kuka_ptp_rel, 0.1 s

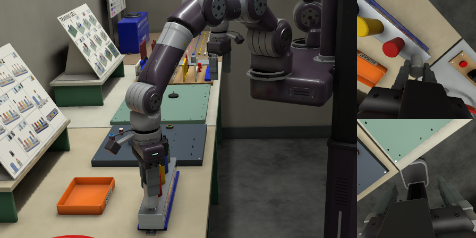R joints -20 9 34 111 0 26 20, 351 -80 155, 0 0 -100, 0 -100 0, 94. L joints 77 47 26 63 4 46 154, 178 663 88, 4 -3 -100, -80 59 -5, 32. Torso joints 806. Base. Camera -443 1526 648, 49 -80 -35, -86 -50 -6

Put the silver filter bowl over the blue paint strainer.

L: PTP_REL {A1 -0.28, A2 -0.50, A3 0.45, A4 0.55, A5 -0.73, A6 -0.96, A7 0.76}
L: GRIP(0.2)
